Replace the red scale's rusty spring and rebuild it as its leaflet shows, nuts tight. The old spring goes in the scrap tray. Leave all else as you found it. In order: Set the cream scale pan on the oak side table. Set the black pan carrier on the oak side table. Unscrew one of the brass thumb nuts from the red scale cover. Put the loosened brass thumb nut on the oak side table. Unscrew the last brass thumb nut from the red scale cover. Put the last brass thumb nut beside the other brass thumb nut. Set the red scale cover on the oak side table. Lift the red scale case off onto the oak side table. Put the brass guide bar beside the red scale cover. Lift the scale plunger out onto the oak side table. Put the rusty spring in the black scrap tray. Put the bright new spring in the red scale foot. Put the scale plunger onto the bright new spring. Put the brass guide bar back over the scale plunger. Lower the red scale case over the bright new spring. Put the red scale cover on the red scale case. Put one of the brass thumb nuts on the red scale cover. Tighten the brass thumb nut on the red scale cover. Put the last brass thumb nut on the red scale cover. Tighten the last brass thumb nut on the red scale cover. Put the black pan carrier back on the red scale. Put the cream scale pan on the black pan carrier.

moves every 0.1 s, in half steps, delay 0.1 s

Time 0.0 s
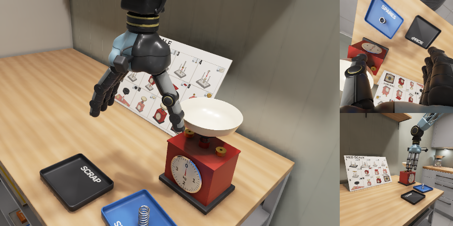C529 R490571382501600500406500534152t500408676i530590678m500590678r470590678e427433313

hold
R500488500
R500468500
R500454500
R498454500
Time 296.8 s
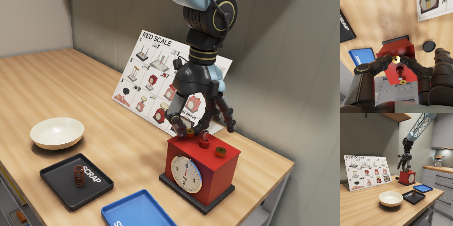C529 R522588395500600500592500538018t500477676i530604673m500519678r470604672e442453343

R500498500498538500500t500501500i500503498m500500501r500505497
Rt500500499m500501500r500506496
Rt500499500
R500500500500476500500m500501499
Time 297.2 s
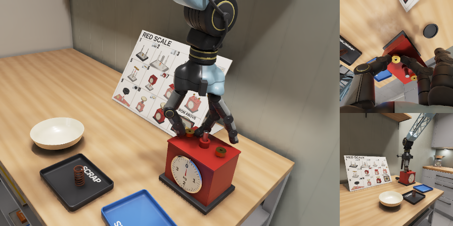C529 R522588395500600500600500505021t500476676i530605671m500520679r470605671e440453347

R500500500500440500500t500499500
R500500500502412500500t500497500m500504500
R500500500502402500500t500496500m500503500
R500500500500400500500t500497499
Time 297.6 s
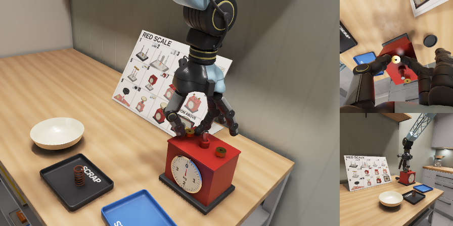C529 R522588395500600500592500540024t500474676i530606671m500521678r470606670e442453343

R498500500500400500500t500499500i500505496m500502500r500505497
R498500500500402502500t500502500i500519485m500499500r500519487
R498500500500402502500t500504500m500496500
R500500500500404502500t500504500i500514489m500495500
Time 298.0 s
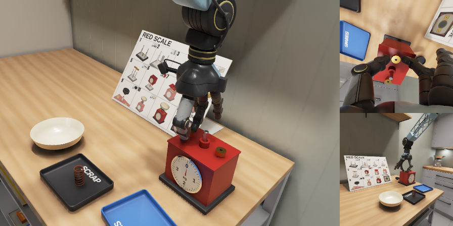C529 R522588396500600500544500590029t500472676i530611668m500524678r470612667e447453337

R500500500500430500500t500505500
Rt500501500m500498499
R500500500500524500500t500505498i500496503m500490496r500499500
R500500500500570500500t500510496i500493506m500482492r500496504e488496517
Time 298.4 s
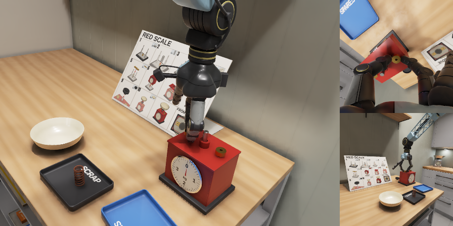C529 R522588395500600499496501600022t500476676i530625657m500521678r470623659e450454332

R500498500500596500500t500512495i500493506m500479491r500492507
R500498500500602500500i500492506m500480492r500492506
R500498500500600498500t500512496i500492506m500480492r500492506
R500498500498600498500i500492506r500493505
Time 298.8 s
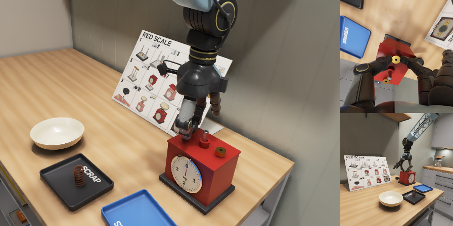C529 R522588396500600500559500580018t500477675i530616664m500519677r470614666e445453339

R500498498498600500500i500492505r500493505
R500498500500600500500i500492505r500495503
R500498500500592498500t500509497i500495503m500485495r500498501
R500498500500558498500t500503499i500502499m500495499r500502499
